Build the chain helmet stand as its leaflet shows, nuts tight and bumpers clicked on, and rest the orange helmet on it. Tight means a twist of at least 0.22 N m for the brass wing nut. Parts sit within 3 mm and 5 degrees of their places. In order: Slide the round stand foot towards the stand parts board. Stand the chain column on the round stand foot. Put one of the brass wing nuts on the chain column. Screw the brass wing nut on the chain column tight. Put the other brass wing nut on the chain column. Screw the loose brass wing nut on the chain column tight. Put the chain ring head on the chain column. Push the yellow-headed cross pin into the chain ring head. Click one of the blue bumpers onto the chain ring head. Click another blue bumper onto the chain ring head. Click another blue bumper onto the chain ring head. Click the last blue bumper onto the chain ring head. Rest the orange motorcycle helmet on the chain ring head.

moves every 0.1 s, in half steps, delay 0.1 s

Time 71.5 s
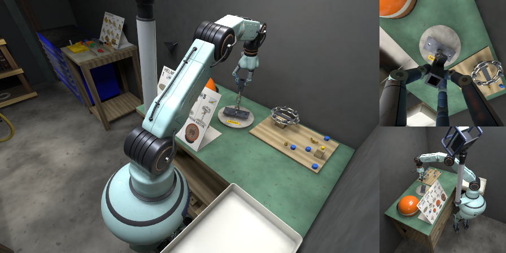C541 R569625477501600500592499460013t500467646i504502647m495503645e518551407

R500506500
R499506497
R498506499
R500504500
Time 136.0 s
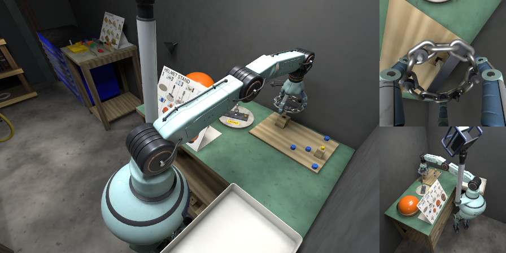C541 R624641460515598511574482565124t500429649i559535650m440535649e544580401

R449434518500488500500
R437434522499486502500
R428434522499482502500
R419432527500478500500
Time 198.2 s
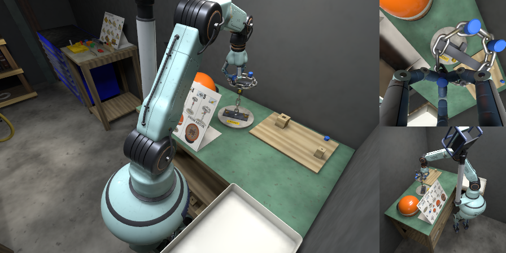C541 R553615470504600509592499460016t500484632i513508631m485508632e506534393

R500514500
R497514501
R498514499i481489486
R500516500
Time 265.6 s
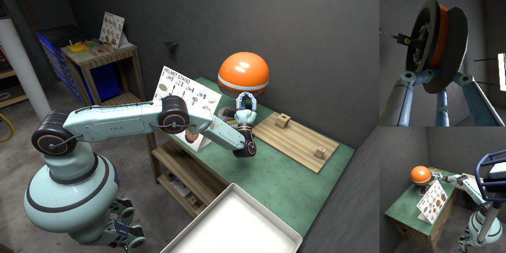C541 R562623444512450586499413450002t500483644i505500645m495500645e485603381

R493532500508504498500
R496526500
R497516501
R497512501
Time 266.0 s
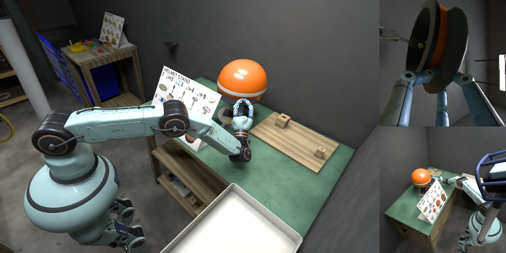C541 R561631444514450586498413450002t500483644i505500645m495500644e485608381

R497506501
R498502499
R500498500
hold
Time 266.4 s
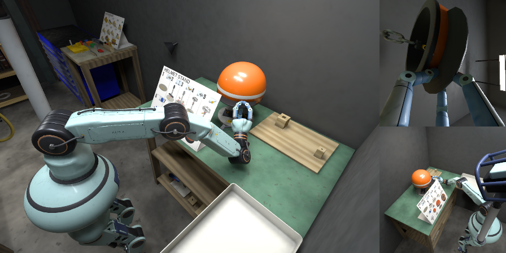C541 R561633444514450586498413450002t500483644i505500645m495500645e485609381

hold
hold
R497496501
R497498501i474483476
R497500501
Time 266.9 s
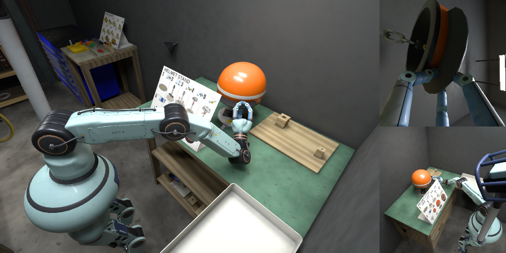C541 R561633444514450586498413450002t500483644i505500645m495500644e485610381

R499500502506500497500
hold
R498500499
R498500499
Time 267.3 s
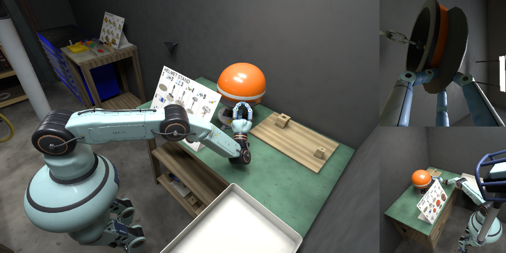C541 R561634444513451586497413450002t500483644i505500645m495500644e485611381

R498500499
R497498501
R497498501
hold
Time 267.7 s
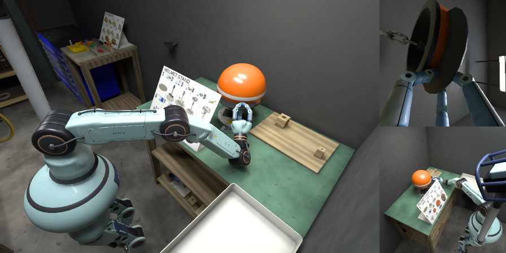C541 R561635444513450586497413450002t500483644i505500645m495500644e485611381

Rt500527484i474484477m525479474
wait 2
Rt500500501i506503500m496501499
Rt500500501i508504500m493504500
Rt500501500i508504500m492504500
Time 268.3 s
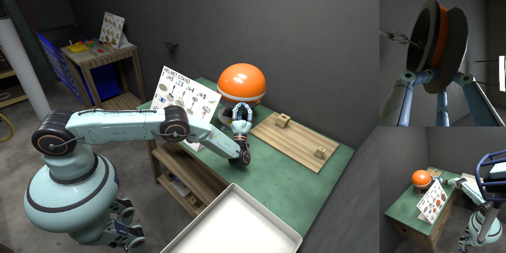C541 R561634444513449585497414449008t500481645i508503645m493503644e485612381

Rt500502499i509503499m491502499
Ri509503499m491502499
Ri509503499m491502499
R500502500495500501500i509505502m489504500
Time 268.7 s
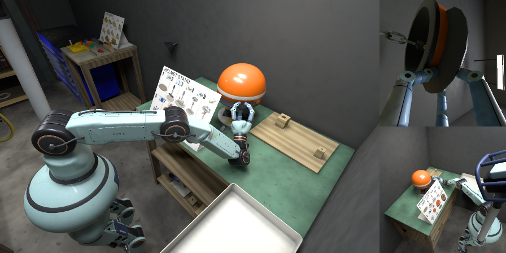C541 R561635444513448584497415448021t500482644i518506643m483506643e485613382

Ri505504503m491505503
R500500500497500501500i502502503m497504503
Rm501502502
R500498500
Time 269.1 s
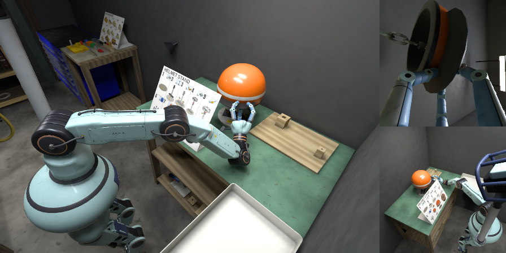C541 R561635444514451586497413450030t500482644i523510647m476511646e485611381

Ri499500500
Rt500487503i503505500m497505501
R499504497t500471502i514511500m486511501
R499506495t500468501i514511500
R498506487497500501500t500482500
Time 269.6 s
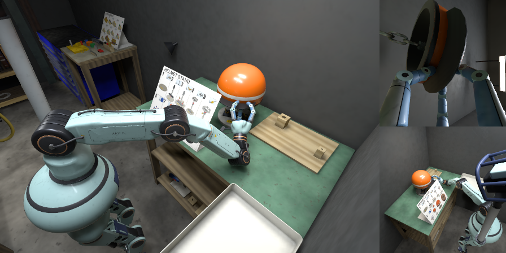C541 R561635443514450586497413450053t500465646i530516647m470517647e485612381

R497504482t500491500
R495500476496500500500t500502500
R495500472493500500500t500505500
R495498469493500500500
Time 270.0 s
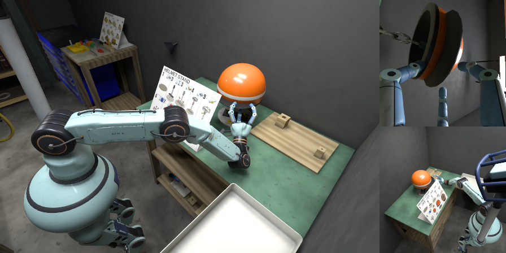C541 R560636439514453587498412453072t500453646i537522647m463521647e486608378

R494498471493498500500
R494494466489498503500
R493490459482500503500
R491486456475498504500
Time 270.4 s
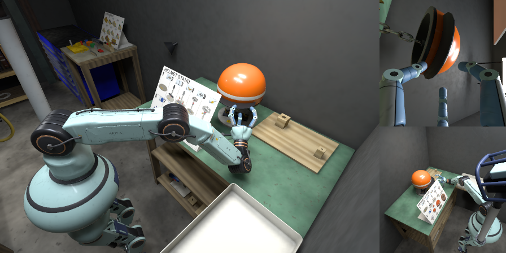C541 R559636432514460591499408460070t500456646i537522647m463521647e486600372

R492482449467498504500
R490482448466498503500
R489482450467496504500
R492486461472496505500
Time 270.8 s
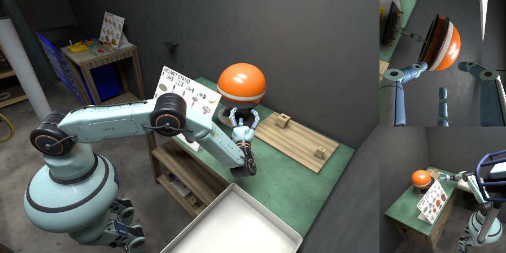C541 R557633421514483597502402482070t500457646i537522647m463521647e483585364

R495488472479498504500
R498494483
R500498496497500501500
hold
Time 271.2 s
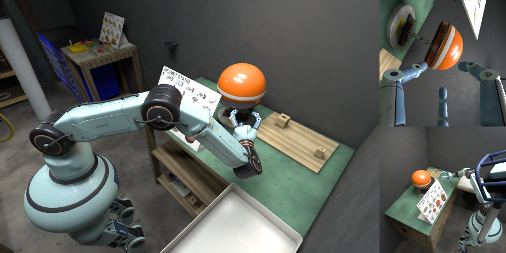C541 R556631415514495599504400494070t500457646i537522647m463521647e481579361

hold
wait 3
R500502500
hold
hold
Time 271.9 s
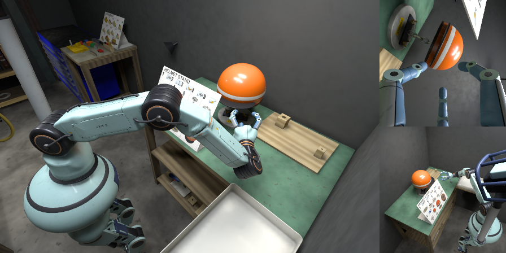C541 R557631415514495599504400495070t500457646i537522647m463521647e481579362

R502500501
hold
hold
hold
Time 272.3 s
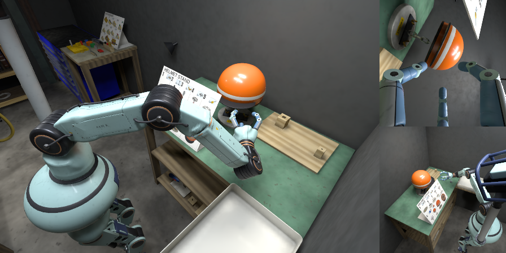C541 R557631416514495599504400495070t500457646i537522647m463521647e481580362

hold
hold
hold
hold
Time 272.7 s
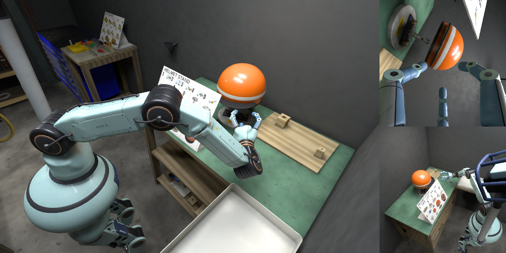C541 R557631415514495599504400495070t500457646i537522647m463521647e481580362

hold
hold
hold
hold
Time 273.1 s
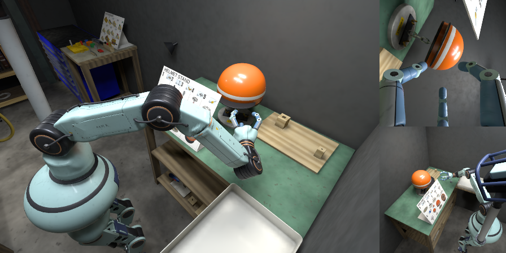C541 R557631415514495599504400495070t500457646i537522647m463521647e481580362

done
